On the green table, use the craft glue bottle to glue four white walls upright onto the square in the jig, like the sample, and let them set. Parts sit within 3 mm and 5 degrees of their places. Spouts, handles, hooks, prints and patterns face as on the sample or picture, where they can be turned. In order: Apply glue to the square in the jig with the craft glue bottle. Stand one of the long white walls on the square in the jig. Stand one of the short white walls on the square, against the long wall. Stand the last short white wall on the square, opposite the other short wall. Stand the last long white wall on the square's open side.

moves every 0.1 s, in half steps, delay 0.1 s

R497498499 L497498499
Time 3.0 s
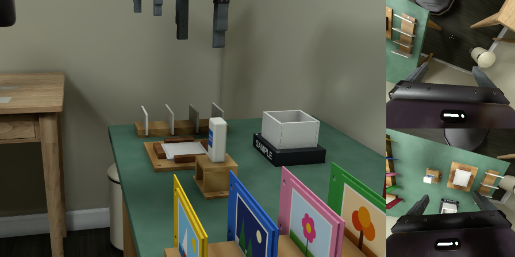C519 R502531464500600500446500584110e492443392 L467527577500600500446500584110e393441570

B499496495
B496487481
B493476464
B490466449
B487459440
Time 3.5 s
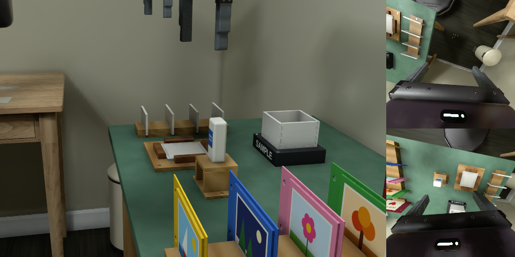C519 R505531444500600499455501589110e488443372 L481527560500600499455501589110e408441559

L500496489 B486458437
B487461441
B490467451
B493477466
B496490483
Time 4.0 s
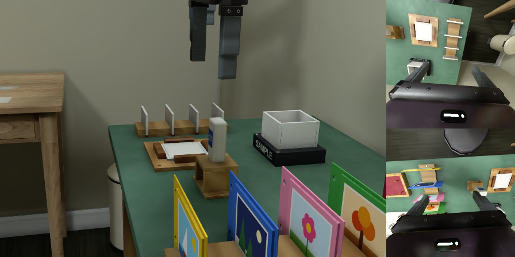C519 R505531399500600501473499596110e476443337 L504526518500600501473499596110e430441536

hold
hold
hold
hold
hold
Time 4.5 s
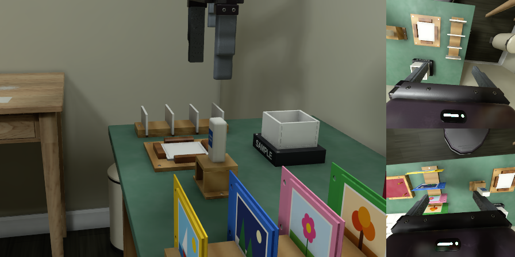C519 R505531399500600500474500597110e473443333 L505528517500600500474500597110e433442532

hold
hold
hold
R500498494 L499504490500508500460
R502498482e492494496 L499510473500516500460
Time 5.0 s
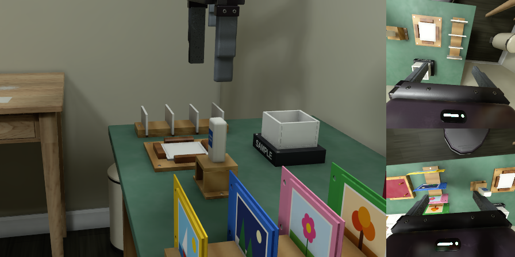C519 R505531397500600500474500597110e473443332 L506528515500600500477500597110e434441531

R505500466e482486491 L500518447500530500460
R506500458e479486488 L502526427500544500460
R506498464e484490491 L504530416500552500460
R505498477e490492497 L504532409500554500472
R500498489 L504534409499554498500
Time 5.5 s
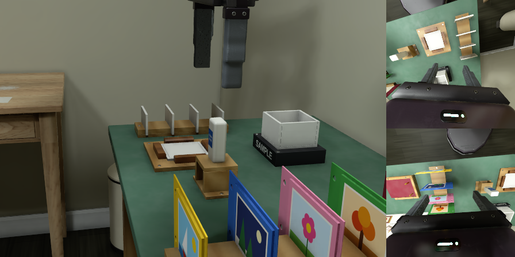C519 R507531388500600500474500597110e467440328 L507535495499600500518500598048e441442524

L503534412499554498500
L503534412500556500500
L504534409498556501500e541508441
L505534411497554499500e538508438
R498498501 L503534412499554498500e537512436
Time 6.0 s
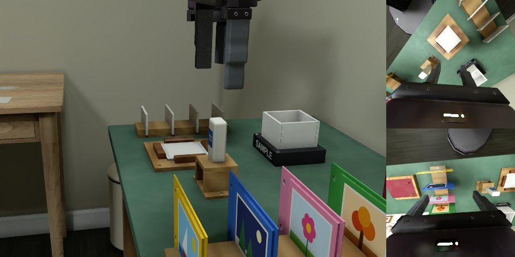C519 R507531388500600500474500597110e467440328 L509545470500600500565500576048e452444510

L503534412500554500500e536516432
L503532412500554500500e532518429
L503532416499552498500e528518429
L503528425499546498500e521518433
L500520447500534500500e514516449
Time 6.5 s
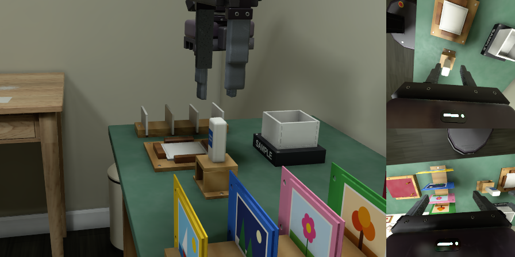C519 R507531388500600500474500597110e467440328 L511554446500600500594500535048e460448491

L500512468498522501500
R497498503 L500504487497510499500
hold
L496498501500500500500
hold
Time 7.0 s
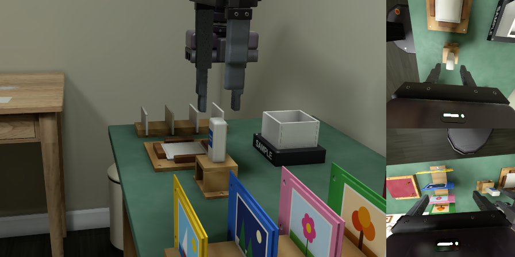C519 R507531388500600500474500597110e467440328 L511556442500600500597500525048e461449487

hold
hold
hold
R497496503 L497498503
R495496504 L495498504
hold
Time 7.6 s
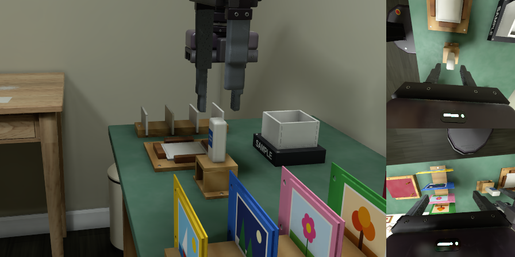C519 R507531388500600500474500597110e467440328 L511556442500600500597500525048e461449487

hold
hold
L498508501
L498522501
L498546501e516542498
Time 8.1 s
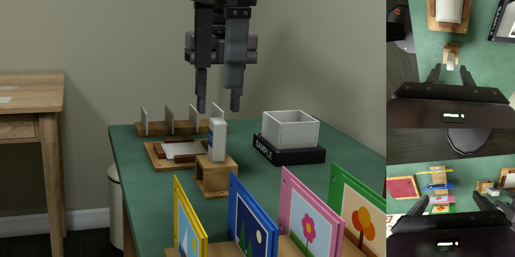C519 R507531388500600500474500597110e467440328 L511558442499600500597501525048e461451487

L498564501e521558499
L496564501e520564502
L497554503e515558501
L497540503e509540497
L496526501e504520494
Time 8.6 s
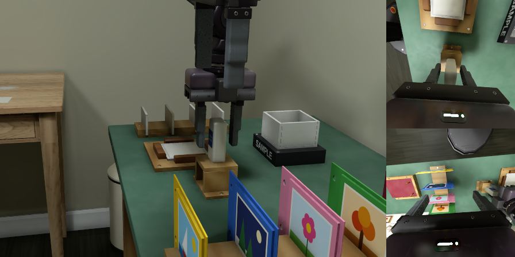C519 R507531388500600500474500597110e467440328 L511574442499600500597501525048e465464488

hold
hold
L498500501
L498500501500500500472
hold
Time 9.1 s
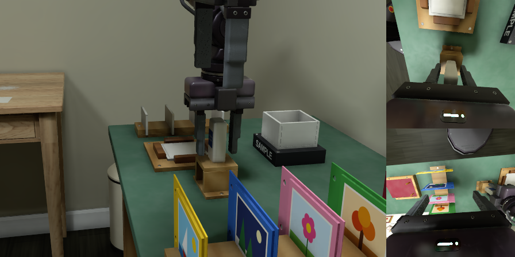C519 R507531388500600500474500597110e467440328 L511576442500600500597500525048e466465487

hold
hold
hold
hold
hold
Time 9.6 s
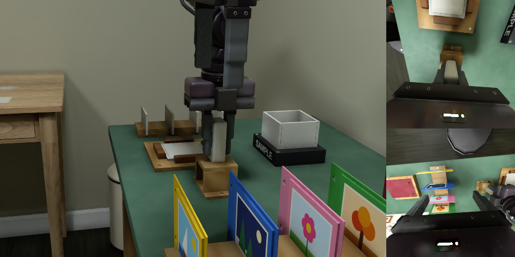C519 R507531388500600500474500597110e467440328 L511576442500600500597500525024e466465487

hold
L496492501499500498495
L496480501
L499462503500500500500
L499442503
L496440501
L496454501
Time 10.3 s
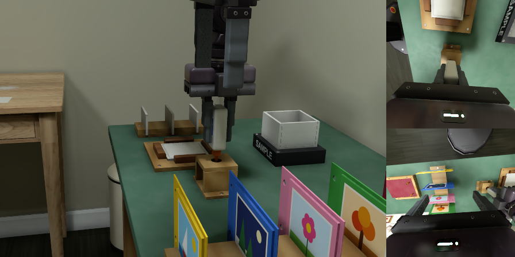C519 R507531388500600500474500597110e467440328 L511566442500600500597500525024e464459490

L496474501
L499490503
hold
hold
L496498501
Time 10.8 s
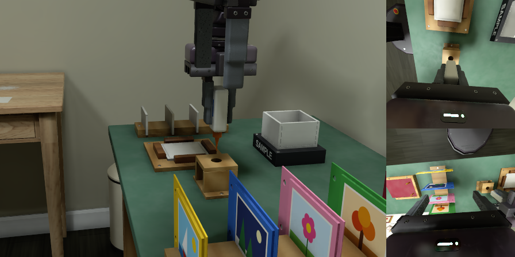C519 R507531388500600500474500597110e467440328 L511562442500600500597500525024e463457490

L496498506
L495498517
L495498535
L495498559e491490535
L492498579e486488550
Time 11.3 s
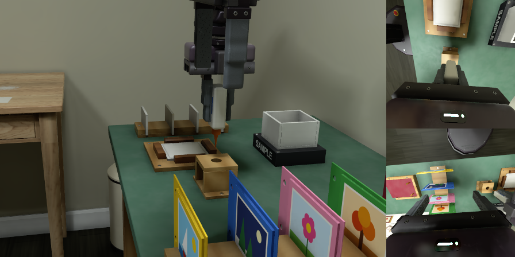C519 R507531388500600500474500597110e467440328 L510562449500600500597500525024e462455496

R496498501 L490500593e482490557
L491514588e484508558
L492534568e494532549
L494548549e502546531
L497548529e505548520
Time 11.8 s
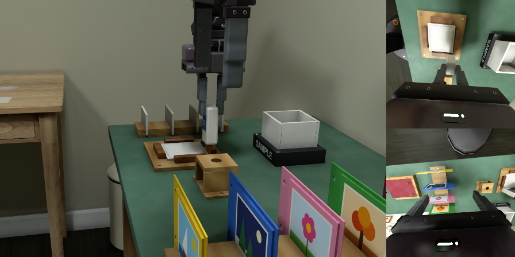C519 R507531388500600500474500597110e467440328 L509568470500600499597500525024e458459510

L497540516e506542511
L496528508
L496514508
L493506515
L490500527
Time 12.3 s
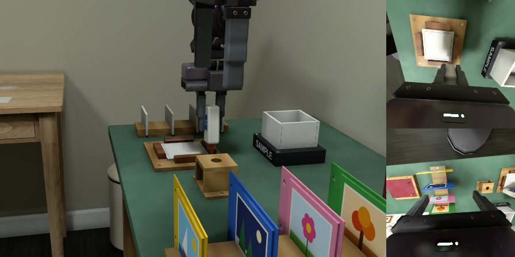C519 R507531388500600500474500597110e467440328 L508575473500600500597500525024e459465513

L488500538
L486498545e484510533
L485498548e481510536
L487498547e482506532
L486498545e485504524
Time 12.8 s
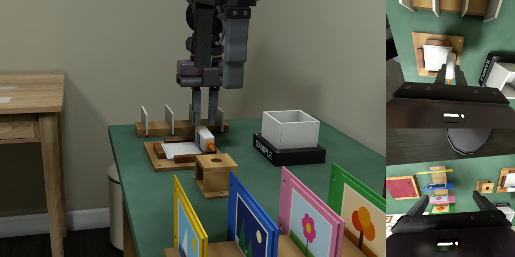C519 R507531388500600500474500597110e467440328 L505575485500600500597500525019e453466522

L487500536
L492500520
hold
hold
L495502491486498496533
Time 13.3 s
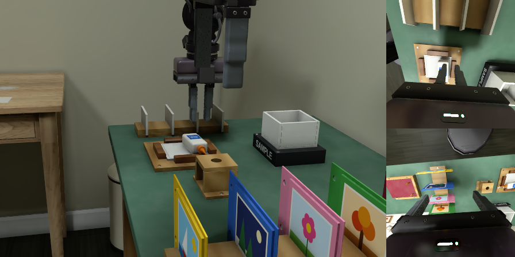C519 R507531388500600500474500597110e467440328 L504575490500600500597500525019e451466526

L494504483472498493500
L491504480464496489500
L491502480462496488500
L493502479462496488500
L492502477463496490500
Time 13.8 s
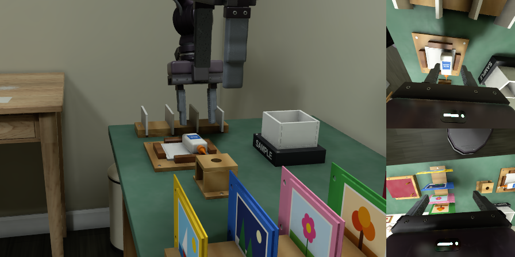C519 R507531388500600500474500597110e467440328 L502576484509595469596500528052e439473539

L492502477462496488500
L493504479464496489500
L495512485474498492500e484524514
L495520491488498496500e499518503
L496524495e503520497
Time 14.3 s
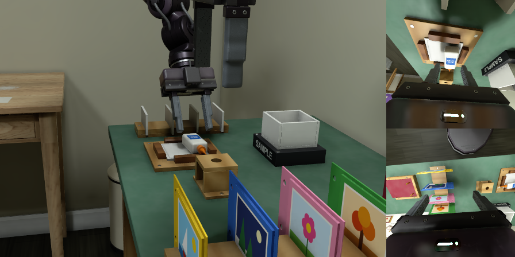C519 R507531388500600500474500597110e467440328 L501579479518582446595500531052e431480545

L499524498e511518494
L499520498e512510492
L498514501497500499478
L498506501
L496502499500500500500
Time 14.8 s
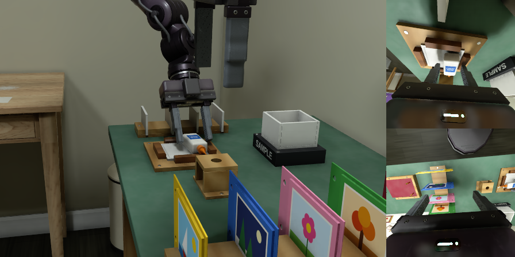C519 R507531388500600500474500597110e467440328 L501585479518582445595500531051e432483545

hold
hold
hold
L498496501
L498488501500500500494
L498478501
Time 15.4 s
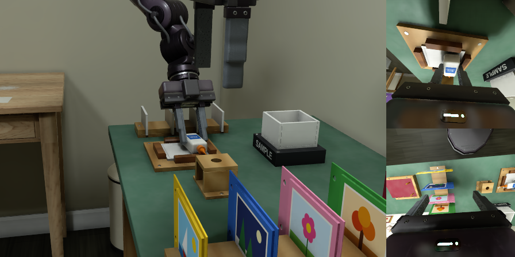C519 R507531388500600500474500597110e467440328 L501584479518582445595500531034e432483545

L498462501
L497450499
L497452499
L498462501
L500478500
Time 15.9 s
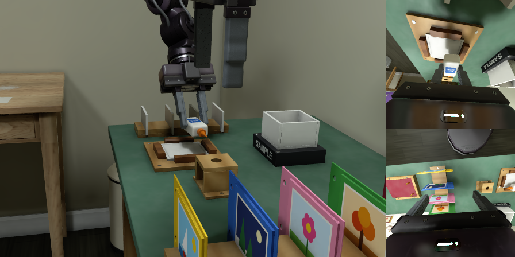C519 R507531388500600500474500597110e467440328 L501574479518582445595500531033e429478547

hold
hold
hold
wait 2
L497500497
hold
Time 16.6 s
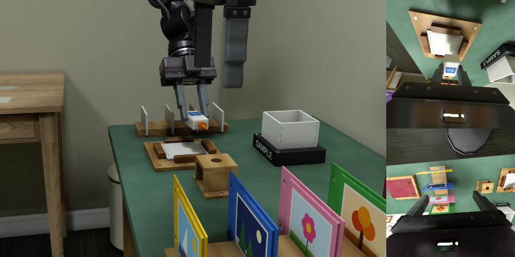C519 R507531388500600500474500597110e467440328 L501572479518582445595500531033e429478547

L497498499
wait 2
L496488495511512502500
L495478491523526505500e549458466
L495472487532534506500
L495468487538538506500
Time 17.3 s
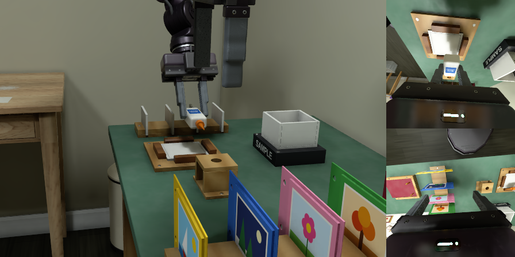C519 R507531388500600500474500597110e467440328 L501569478509588453598500519033e436471541

L495464487539542503500
L495464487540542499500
L497468486539542497500
L500470483539542495500
L503472478537542489500e538452415
